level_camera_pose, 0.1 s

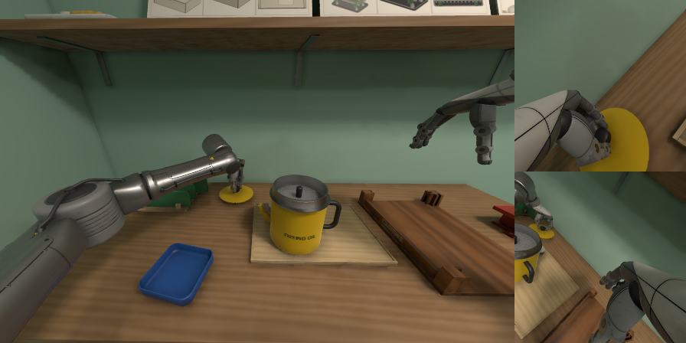R 433 118 380, 0 100 0, -24 0 97, 104, tips 9 -10 133, 25 112 135, 7 113 135, -11 113 131. L -90 366 646, -1 100 1, -27 0 -96, 22, tips 15 -30 134, 26 -68 136, 6 -69 135, -11 -47 60. Base. Head -14 24. Camera 409, 0 41 91, 100 0 0
R608529345500600500476500597104t500500500i500500500m500500500r500500500 L478592411499600501473500404022t500500500i500500500m500500500r500500500 B500500500 E500500

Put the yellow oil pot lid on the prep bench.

L478592411500600501473501404020r500501500 E499501
